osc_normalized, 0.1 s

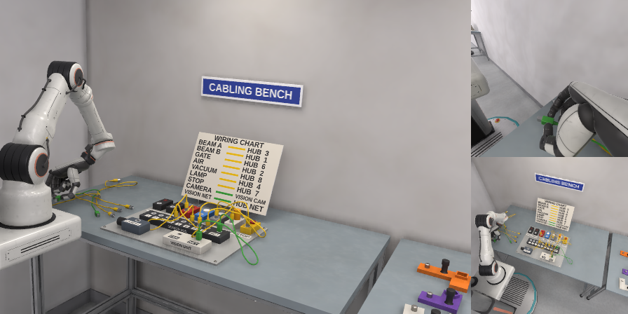R 388 255 52, -43 -21 -88, -45 89 1, 2, tips 25 48 154, 26 82 157, 9 62 95, -14 59 85, -31 58 76. Base. Camera -794 -1199 671, 85 47 -22, 50 -87 6

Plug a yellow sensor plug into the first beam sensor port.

[0.096, -0.052, 0.018, 0.025, -0.030, 0.142, 1.00, 0.004, 0.007, 0.000, -0.003, -0.007, -0.005, 0.000, 0.006, -0.012, -0.001, 0.005, -0.011, -0.002, 0.002, -0.007, 0.000, 0.000, 0.000]
